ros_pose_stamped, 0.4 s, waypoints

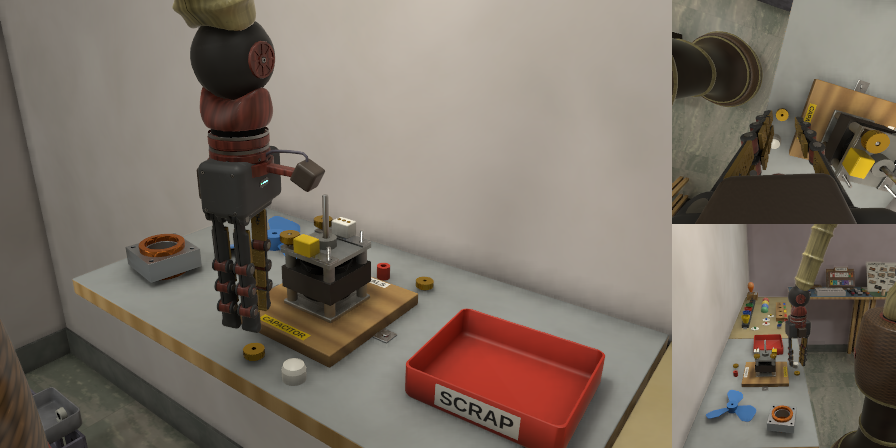R 449 135 74, 0 0 -100, 85 53 0, 35. Camera 171 -415 422, 54 75 -38, 80 -59 -1
pose: {position: {x: 0.4487, y: 0.1355, z: 0.0736}, orientation: {x: -0.484, y: -0.875, z: 0.001, w: 0.001}}
gripper: {position: 0.0353}

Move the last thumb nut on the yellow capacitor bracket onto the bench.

pose: {position: {x: 0.4877, y: 0.1590, z: 0.1601}, orientation: {x: -0.607, y: -0.795, z: 0.002, w: 0.001}}
